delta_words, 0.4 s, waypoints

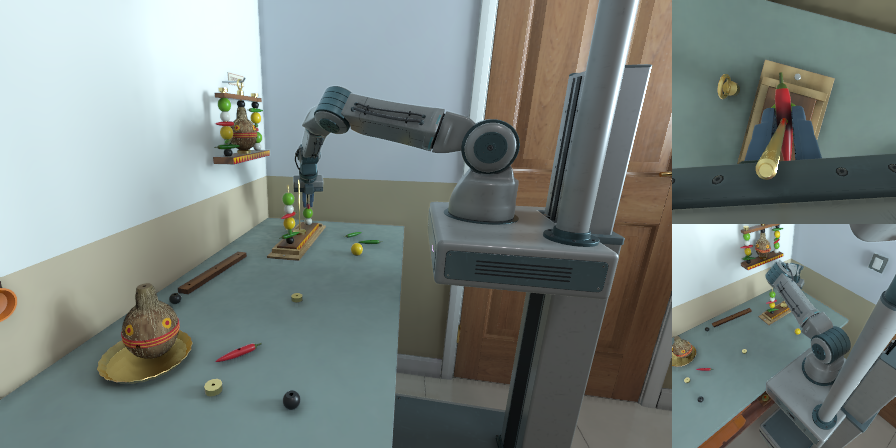R -110 318 1362, -6 91 42, 99 0 15, 15. Base. Camera 434, 0 28 96, 100 -1 0

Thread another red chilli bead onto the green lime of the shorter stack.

R right 0 tipaway 0 open 15 B500500500
